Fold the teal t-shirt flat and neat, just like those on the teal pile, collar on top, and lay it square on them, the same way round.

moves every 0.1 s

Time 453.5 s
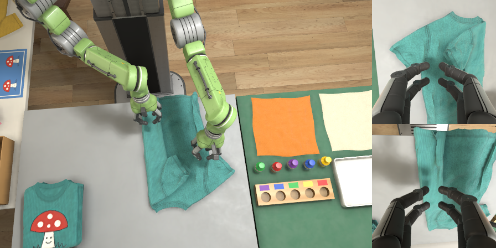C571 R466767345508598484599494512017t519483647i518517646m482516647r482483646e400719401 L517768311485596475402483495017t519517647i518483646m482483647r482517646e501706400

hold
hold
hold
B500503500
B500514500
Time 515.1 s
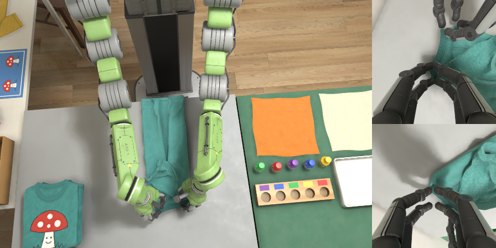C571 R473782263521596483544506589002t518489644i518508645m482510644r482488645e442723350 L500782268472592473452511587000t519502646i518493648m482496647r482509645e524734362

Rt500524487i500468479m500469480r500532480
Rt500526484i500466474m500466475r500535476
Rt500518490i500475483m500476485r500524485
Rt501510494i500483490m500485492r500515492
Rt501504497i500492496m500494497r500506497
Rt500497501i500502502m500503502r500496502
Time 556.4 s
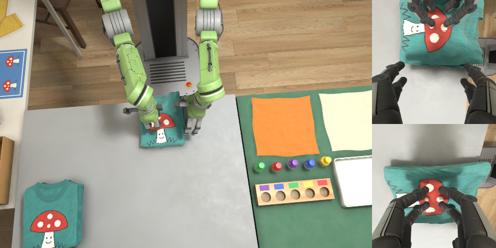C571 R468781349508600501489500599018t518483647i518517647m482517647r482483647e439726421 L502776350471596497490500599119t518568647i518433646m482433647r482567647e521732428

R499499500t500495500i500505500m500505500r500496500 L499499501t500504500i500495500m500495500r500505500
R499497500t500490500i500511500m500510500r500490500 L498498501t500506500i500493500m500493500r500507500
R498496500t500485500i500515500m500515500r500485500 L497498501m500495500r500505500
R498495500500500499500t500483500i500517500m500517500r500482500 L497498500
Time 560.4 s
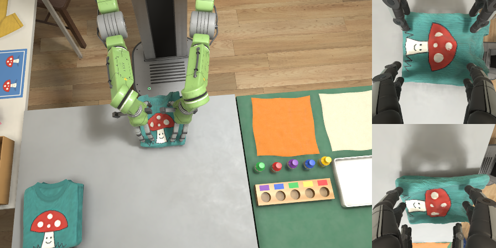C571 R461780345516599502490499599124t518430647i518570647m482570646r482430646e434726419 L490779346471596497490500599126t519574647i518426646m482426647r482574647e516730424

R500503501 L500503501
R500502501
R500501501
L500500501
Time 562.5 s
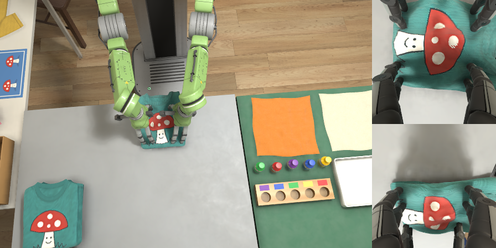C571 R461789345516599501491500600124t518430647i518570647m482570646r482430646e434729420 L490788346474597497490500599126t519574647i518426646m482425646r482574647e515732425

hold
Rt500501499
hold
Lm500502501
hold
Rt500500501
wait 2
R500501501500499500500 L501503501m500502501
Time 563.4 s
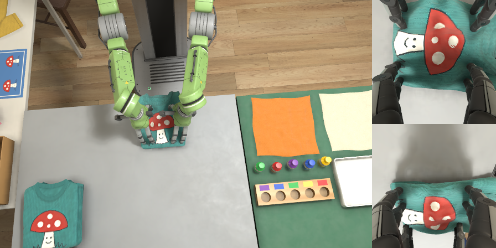C571 R461789345516599501491500600124t518430647i518570647m482570646r482430646e434729420 L490788346474597497490500599126t519574647i518426646m482425646r482574646e515732425

R500503501 L501504501501500500500
R500503501 L500504501
R499503502t500501500 L500504502
R499503503 L500504503m500503501r500499501
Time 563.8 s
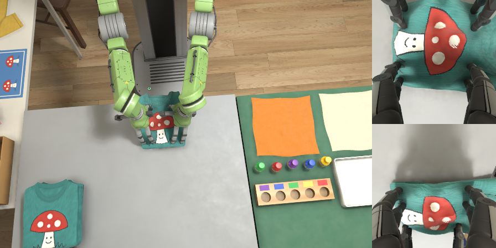C571 R461789345516599501490501600125t518429646i518570647m482570646r482430646e434729420 L490789346475597497490500599126t519574647i518426646m482425646r482575646e515732424

R500503503 L500504503
R500503504t500502501 L500504505
R499503506 L500504506r500499500
R499502507 L500504508r500499500
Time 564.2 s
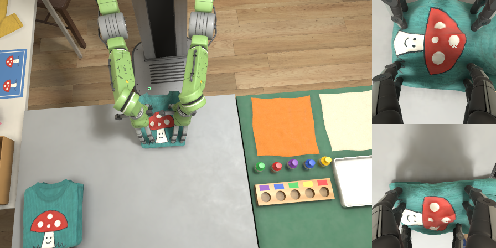C571 R460789346515599501490501599125t518429646i518570647m482570646r482430646e434730421 L490789347474597497490500599126t519574647i518426646m482425646r482574647e515733425

R499502508501500500500t500503501 L500504509m500504502r500499500
R500503507 L499504508m500505502
R500503506 L499504507
Rt500504501 Lm500506502
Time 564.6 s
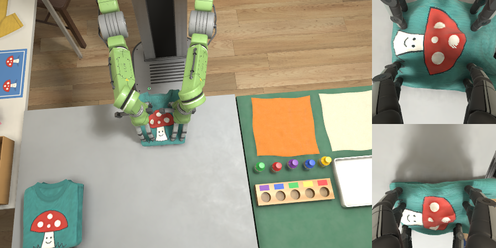C571 R460789348515599501490500599124t518429646i518570647m482570646r482430646e434730423 L490789349475597497490500599126t519574647i518426646m482425646r482573647e515734427

Ri500501499
Lr500501500
hold
Lm500506502
hold
L500504504
R499503503i500501500
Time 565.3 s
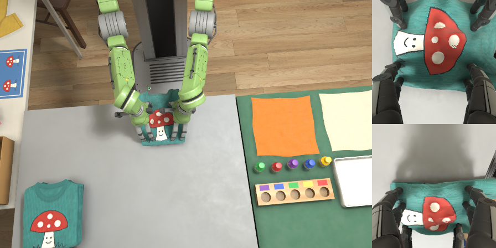C571 R460789348515599501490500599124t518430646i518570646m482570646r482430646e433731423 L490789349475597497490500599126t519574647i518426646m482426646r482574647e515734428

R499503505 L500505505
R499503505 L500505506m500505503
R500503506i500500501 L500505507
R500503506t500504502 L500505508
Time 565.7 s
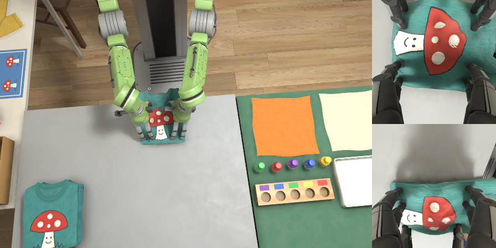C571 R460789350515599501490501599124t518430646i518570646m482570646r482430646e433731424 L490789351475597497490500599126t519574647i518426646m482424646r482574647e515735429

R499503506 L500505508
R499503506 L499505507m500507502
R499504506t501504501 L499506507m500507502
R500504506i500501500 L500506507m500507502
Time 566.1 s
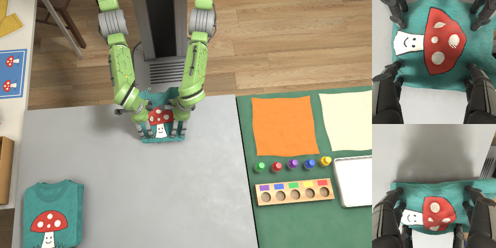C571 R460789351515599501490501599123t518430647i518570647m482570646r482430646e433732426 L489789353475597497490500599126t519574647i518426646m482425646r482574647e515736430

R499504506 L500506507m500507502
R499504506 L500506507
R499504505 L499506507
R500504504 L499506506
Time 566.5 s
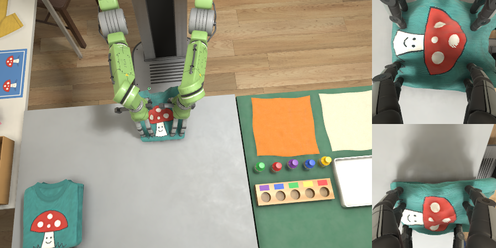C571 R460789353515599501490501599124t519430647i518570647m482570646r482430646e433732427 L489789354475597497490500599126t519574647i518426646m482426646r482574647e515736432

L500506505r500499500
Lm500507503
Rt500503500
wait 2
Rt499503501 Lm500508503
R499503503e500500500 L500505503e500505500
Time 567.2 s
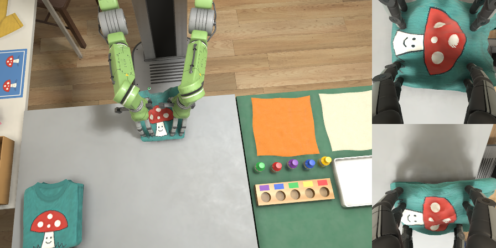C571 R460789353515599501490500599124t518430646i518570647m482570646r482430646e433732427 L489789354475597497490500599126t519574647i518426646m482426646r482574646e515737432

R500500503501500499500i500500499e499499499 L500502503
R500496502e500499498 L500498502
R500491501e500498498 L500493502
R500487501 L500488502499500501500
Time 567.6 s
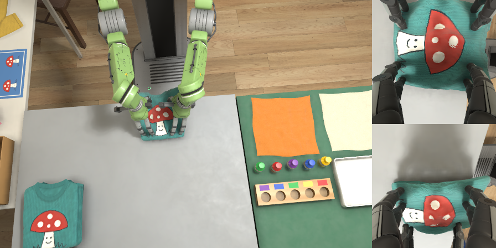C571 R460788353516599502490500599122t518432647i518570646m482570646r482430646e432732427 L489787355475597498490500599126t519574647i518426646m482429648r482574646e515737432

R500484502498500499500t500500501 L501485503498500501500m500503501
R500484503497500499500t500498500i500500501 L501484504497500501500m500497499
R499485505497500500500 L501483505497501501500m500494498r500501500
R499486505497500500500t500498499 L501485506497500501500
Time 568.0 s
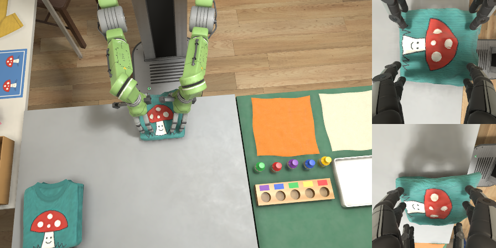C571 R460780354517599498490504599123t518431647i518571647m482570646r482430646e432731429 L490780356473596493490504599126t519574647i518426646m482428648r482574646e516737435

R500489504497500500500 L501489505497500500500
R500492503 L501493503498500500500
R500496502
L500498501
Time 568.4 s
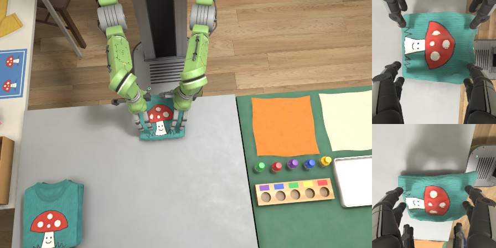C571 R460778355517599496490506599124t518430647i518570647m482570646r482430646e432731431 L490778357473596491490506599126t519574647i518426646m482427647r482575646e516737437

hold
hold
hold
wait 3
R500497505497500499500t500503500i500498500m500496500r500503500 L500497505498500500500t500497500i500504500m500502499r500497500
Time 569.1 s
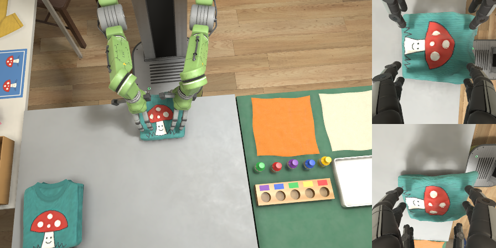C571 R460778355517599496490506599124t518430647i518570647m482570646r482430646e432731431 L490778357473596491490506599126t519574647i518426646m482427647r482575646e516737437

R500494510495500499500t500509500i500492500m500491500r500509500 L499494511495500500500t500492500i500509500m500508499r500491500
R500491516492500499500t500512500i500489500m500487500r500512500 L497491518492500501500t500488500i500513500m500511499r500488500
R501489521489500499500t500510500i500489500m500488500r500512500e497505516 L496488522489501501500t500490500i500512500m500511500r500489500e502517531
R501490522488500498500t500506500i500490499m500489500r500511500 L496490523488501501500t500493500i500512500m500512500r500489500
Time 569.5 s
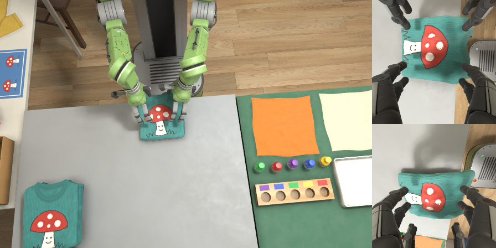C571 R460774360518597486490516598101t518442647i518559647m482557646r482442647e430735441 L489774363472594481490517598106t518562647i518439647m482438647r482562647e517742447

R501492522488500498500t500504500i500491500m500495500r500505500 L497492523489500500500t500495500i500511500m500512500r500489500
R500495521489500498500t500504500i500496500m500496500r500505500 L497494521489500500500t500495500i500505500m500505500r500496500
R500498520489500498500t501500500i500495500m500494500r500505500 L497497521489501501500t500494500i500504500m500504500r500496500
R500500521489500499500t500510501i500478499m500477499r500523499 L497500522489501501500t500499500
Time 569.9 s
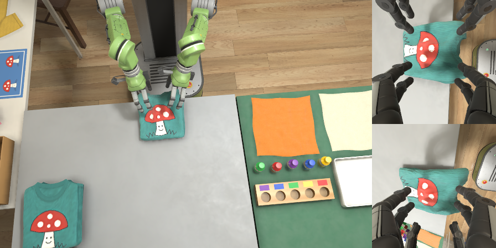C571 R460772368520593471491532594089t518447647i518552647m482551646r482448647e426740458 L488771370472590467491532594092t518556647i518448646m482448647r482554647e518747462

R500501522488500499500t500501500i500499500m500500501r500501500 L497501523488500500500t500495501i500516500m500517500r500484500
R499504524488500499500t500502499m500506500r500495500 L497503525488500499500t500500499i500501500m500501500r500499500
R498506525488500499500i500510500 L498506526488500499500t500498499i500501500m500501500r500497500
R497508524489500498500 L498508524489500499500t500498499i500493500m500493500r500505500
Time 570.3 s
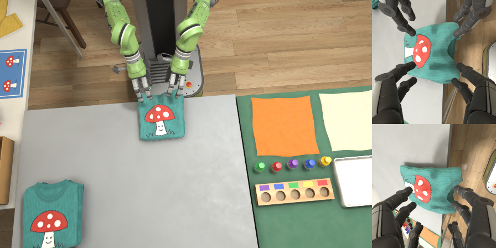C571 R460773378522586453491550586083t518450646i518549647m482549647r482452647e420743476 L486772381472582450491549586083t518552647i518454647m482454647r482547647e522751481

R497510523489500498500 L498510522489500499500t500498500
R497511519488500499500 L498511519488500499500
R498511515488500499500 L498512516488500499500
R499513510488500499500 L499513511488500499500
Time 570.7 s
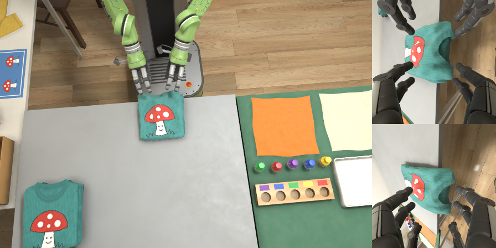C571 R459777386523576439493564577084t518450646i518550647m482550647r482450647e411743492 L486777389473573437492563577084t518550647i518450647m482450647r482550647e529750498

R499515506488500499500 L500515507488500499500
R499518504488500499500 L500518504488500499500
R499520503488500498500 L499520503488500499500
R500523502488500498500 L499524503488500499500
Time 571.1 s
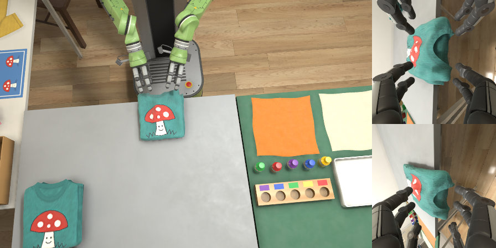C571 R458783387524566429494575566084t518450646i518550647m482550647r482450647e404742500 L486783391475563427493574566084t518550647i518450647m482450647r482550647e536749506

R500525502488500499500 L500525502489500499500
R500521501490500499500 L500521501490500499500
R500516501493500499500 L500516501493500500500
R500508500 L499509501496500500500
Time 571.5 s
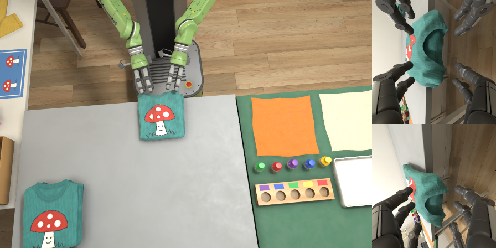C571 R458793388525553419495585553084t518450646i518550647m482550647r482450647e400743501 L485793391475551418495584554084t518550647i518450647m482450647r482550647e539748508

R500503501
hold
hold
R500501498t500498500i500502500m500502500r500498500 L501500498t500502500i500498500m500497500r500503500
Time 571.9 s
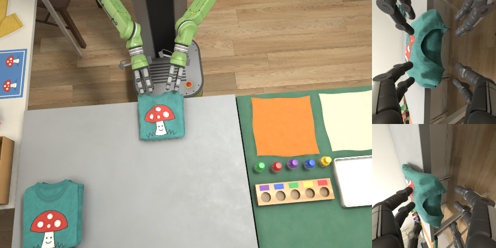C571 R458794388525552418495585553084t518450646i518550647m482550647r482450647e400743501 L485793391476550417495585553084t518550647i518450647m482450647r482550647e540748508

R500502496t500493500i500507500m500507500r500492500 L501501495t500508500i500492500m500492500r500508500
R501502493500499500500t500490500i500510500m500510500r500489500 L501502492t500510500i500490500m500490500r500511500
R501502491 L501502490
R501501490 L501500489
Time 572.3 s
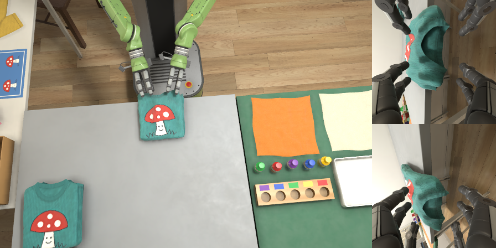C571 R459795385526552419495585553102t518441646i518559647m482559647r482441647e403744500 L486794388476550417495585553103t518560647i518441647m482441647r482560647e537749507

R501500490m500502500 L501499489
R501499490i500501500 L501500489
R501499489 L501500489
R501499489 L501499489
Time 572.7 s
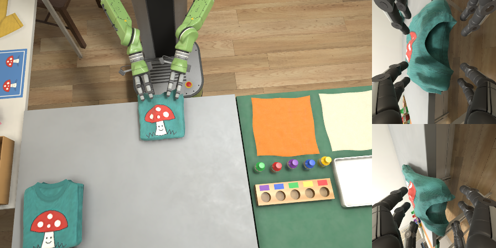C571 R459794381526552419495585553104t518440646i518560647m482561647r482439647e406746498 L486794383476550417495585553105t518561647i518440647m482440647r482561647e534751504

R501499489 L502499490
R501499489 L502499490
R501499489 L501499489
R502500490 L501499489
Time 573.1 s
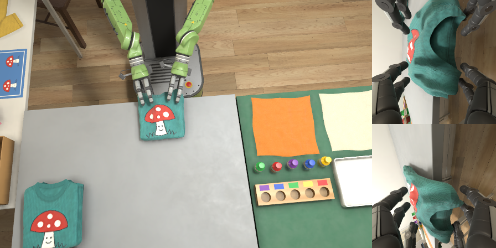C571 R460794376526552419495585553104t518440646i518560647m482561647r482439647e409747495 L487794379476550417494585553105t518561647i518440647m482440647r482561647e531752501

R501499490 L501499489
R501499492 L501499491
R501500494 L501500494
R501500497
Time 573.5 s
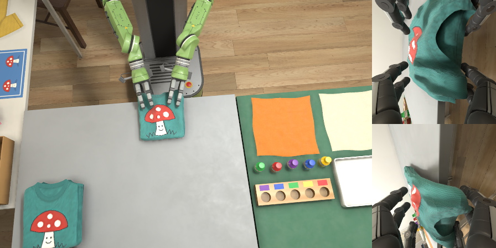C571 R460794372526552419495585553104t518440646i518560647m482561647r482439647e412748492 L487794375476550417495585553105t518561647i518440647m482440647r482561647e529753499

hold
hold
R499497500500500501500t500503501i500498500m500497500r500502500 L499498501t500496500i500502500m500502500r500499500
R499496500t500509501i500492500m500492500r500508500 L499496502t500491500i500508500m500507500r500493500
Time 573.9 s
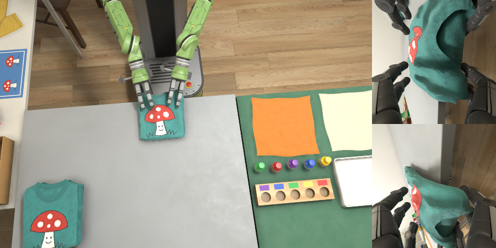C571 R460793372526552419494585553102t518441647i518559647m482559647r482440647e412748492 L487793375476550417494585553101t518558647i518441647m482441647r482560647e529753499

R500495501t500512500i500489500m500488500r500512500 L499496502t500488500i500511500m500511500r500490500
R500496502i500489500m500488500r500512500 L500496503t500491500i500512500m500511500r500490500
R500496502t500505500i500489500m500488500r500512500 L500496503t500495500i500512500m500511500r500489500
R500496502t500503500i500489500m500488500r500512500 L500495502t500497500i500512500m500511500r500489500
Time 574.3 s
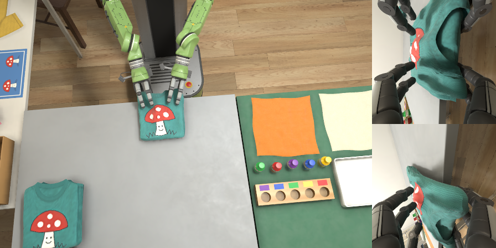C571 R460792372526552419494585553077t518452647i518546647m482545647r482455647e411748492 L487792376476550417495585553076t518548647i518455647m482454647r482547647e530753499

R500495502t500504500i500488500m500489500r500511500 L500495502t500496500i500511500m500511500r500489500
R500495502t500507500i500495500m500495500r500505500 L500496502t500494500i500505500m500505500r500490500
R500495502t500508500i500501500m500496500r500504500 L499496502t500492500i500504500m500505500r500495500
R500496502t500500499i500498500 L499495502t500492500r500496500
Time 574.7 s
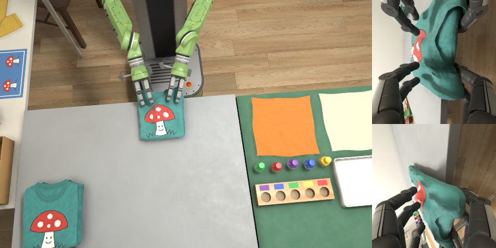C571 R460790373526552419494585553065t518460647i518541647m482537647r482463647e411747493 L487790377476550417495585553061t518540647i518463647m482462647r482538647e530752500

R500496502t500504499i500487498m500488498r500512498 L500495502t500489499i500521496m500521496r500480496
R500496502t500505499i500485498m500487498r500513498 L500496502t500477494i500539487m500538487r500462487
R500496502t500506500m500489498r500511498 L500496502t500479494i500535488m500534488r500464488
R500495501500500500500t500502501i500501501m500507501r500493501 L500494500t500487497i500518495m500518495r500473493
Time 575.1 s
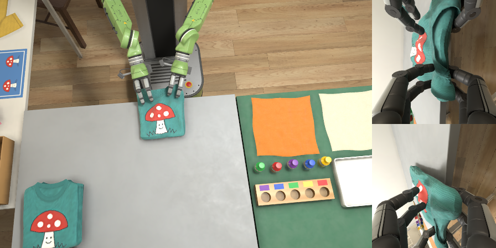C571 R460788375526552419494585553050t518464646i518531646m482525645r482475645e410747494 L487788378476550417494585553006t518519642i518496638m482493638r482514641e531752501

R500495501i500505501 L499493498t500496501i500503503m500502503r500487499
R500497501i500506501 L500497500t500502503i500495506m500498505r500496502
R500497501i500503500 L500496501t500504502i500492505m500495504r500501502
R500495501i500501500 L500495501t500502501i500495503m500498502r500499501
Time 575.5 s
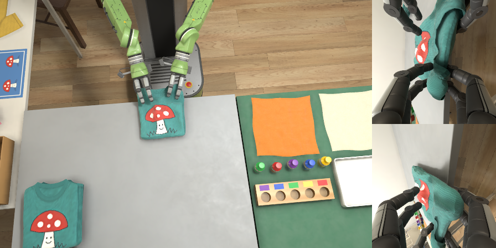C571 R460787375526553419494585553056t518464647i518536647m482535646r482465646e410746494 L487786378476550417495585553015t518521645i518490644m482488644r482513645e531752501

R500495501i500499500 L499495501t500500501i500499501m500500501
R500495501i500499500 L500496501
R500495500 L500496500i500500501r500499500
R500496500 L500495500m500500501
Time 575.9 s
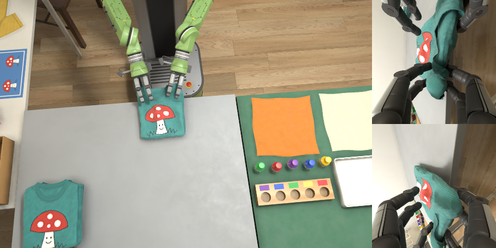C571 R460785375526553419494585553056t518464647i518536647m482535646r482465646e410746494 L487785378476550417495585553015t518521646i518490645m482488645r482513645e531751501

Li500499501
Lr500500501
R500499500
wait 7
Rt500505500i500495500m500495500r500505500 Lt500499500i500502499m500502499r500498499
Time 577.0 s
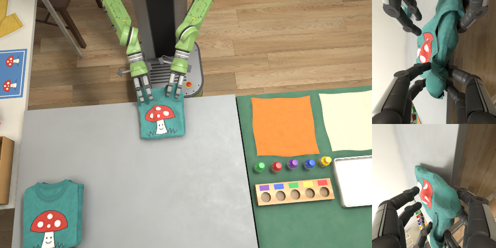C571 R460784375526553419494585553055t518464647i518536647m482535646r482465646e410746494 L487784378476550417495585553016t518521646i518489646m482487646r482514647e531751501

Lt500494499i500508497m500508497r500491497
Rt500505500i500495500r500505500 L500500501t500489497i500515494m500516494r500484493
R500500501t500505500i500495500m500495500r500505500 Lt500486495i500518491m500520491r500480490
Rt500505500i500495500m500495500r500505500 L500501501t500488495i500516492m500519491r500480490
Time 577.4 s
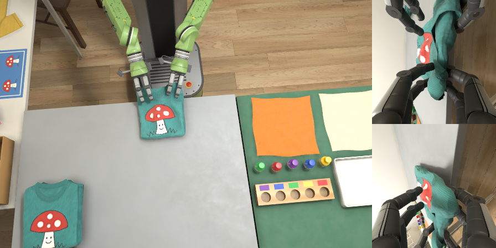C571 R460784375526553419494585553044t518470647i518530647m482530646r482470646e410746495 L487784378476550417495585553004t519516645i518495644m482491645r482511646e531751502

Rt500506500i500495500m500495500r500505500 Lm500519491r500479490
R500500500500501499500t500506500i500495500m500495500r500505500
Rt500506500i500495500m500495500r500505500
Rt500506500i500495500m500495500r500505500
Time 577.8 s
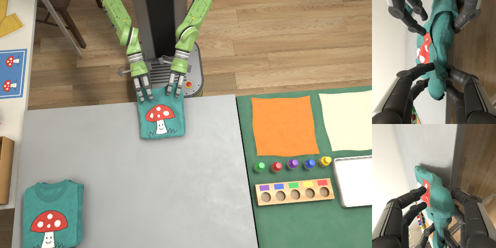C571 R460785375525552419495585553029t518479647i518524647m482524646r482477646e409746495 L487784378476550417495585553004t519515645i518495644m482491645r482511646e531751502

Rt500506500i500495500m500495500r500505500
Rt500506500i500495500m500495500r500505500
Rt500506500i500495500m500495500r500505500
Rt500505500i500495500m500495500r500505500
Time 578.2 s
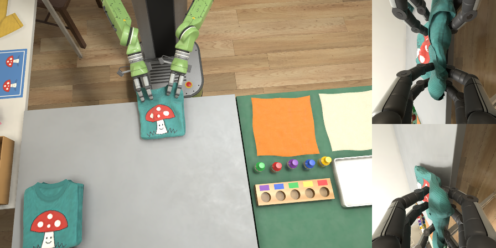C571 R460785375525552419495585553016t518486647i518518647m482518647r482483646e409746495 L487784378476550417495585553004t519515645i518495644m482491645r482511646e531751502

Rt500505500i500494500m500495500r500505500
Rt500505500i500494500m500495500r500505500
Rt500506500i500494500m500495500r500505500
Rt500506500i500494500m500495500r500505500
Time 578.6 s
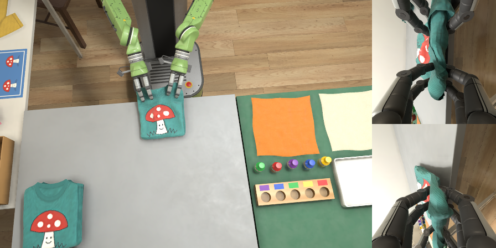C571 R460785375525552419495585553007t518491647i518514648m482514647r482487647e409746495 L487784378476550417495585553004t519515645i518495644m482491645r482511646e531751502

Rt500507499i500493499m500494499r500505500
Rt500508499i500491499m500493500r500506500
Rt500503498i500495498m500493499r500506499
Rm500491499r500507499
Rm500495498r500506499
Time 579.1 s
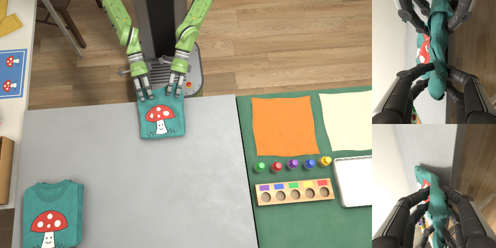C571 R460785375525552419495585553006t518492648i518514649m482513649r482490648e409746495 L487784378476550417495585553004t519515645i518495644m482491645r482511646e531751502

Rt500517493i500477490m500478489r500520490
Rt500528485i500462478m500463477r500535477
Rt500535477i500452465m500453464r500545465
hold
Rr500543466
Rt501534477m500454466
Rr500543467
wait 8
R500496499501500500500 L501495499502500500500
R500490498502500501500 L501490497503500500500
